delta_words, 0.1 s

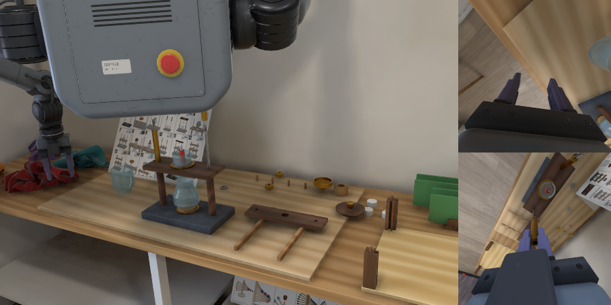R -86 206 1119, -1 100 0, -26 -1 96, 16. L -562 467 1251, 0 100 0, 96 0 26, 56. Base. Camera 611, -2 33 95, 100 7 0

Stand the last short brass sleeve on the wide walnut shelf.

R down 12 close 16 L right 0 tipaway 0 B500500500
